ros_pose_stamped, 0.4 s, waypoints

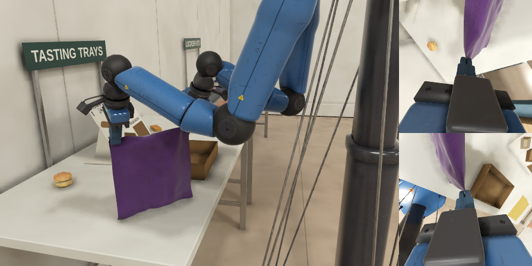R 408 -54 256, 38 -19 -90, 65 -64 41, 2. L 572 113 257, 29 -29 -91, -65 64 -41, 2. Base. Camera 76 893 531, 28 -92 -28, -96 -29 -2
right_pose: {position: {x: 0.4075, y: -0.0540, z: 0.2561}, orientation: {x: 0.895, y: 0.387, z: 0.142, w: 0.168}}
right_gripper: {position: 0.0022}
left_pose: {position: {x: 0.5724, y: 0.1126, z: 0.2565}, orientation: {x: -0.375, y: 0.903, z: -0.194, w: 0.083}}
left_gripper: {position: 0.0022}
base: {forward: 0.0000, left: 0.0000, turn_left: 0.000}

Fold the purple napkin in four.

right_pose: {position: {x: 0.4411, y: -0.0799, z: 0.2301}, orientation: {x: 0.905, y: 0.379, z: 0.095, w: 0.168}}
right_gripper: {position: 0.0040}
left_pose: {position: {x: 0.6055, y: 0.0856, z: 0.2304}, orientation: {x: -0.376, y: 0.906, z: -0.177, w: 0.075}}
left_gripper: {position: 0.0040}
base: {forward: 0.0000, left: 0.0002, turn_left: 0.000}
